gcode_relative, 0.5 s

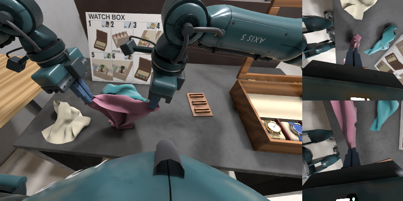R 334 24 160, 1 20 -98, 100 1 1, 2. L 333 211 163, 0 -22 -98, 100 -4 1, 2. Base. Head 6 49. Camera 107 8 429, 66 7 -75, 10 -100 0

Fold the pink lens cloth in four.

T1 G91 G1 X5.4 Y1.8 Z58.3 A0.0 B0.0 C0.0 S0.0
T2 G91 G1 X5.7 Y4.8 Z58.4 A0.0 B0.0 C0.0 S1.9
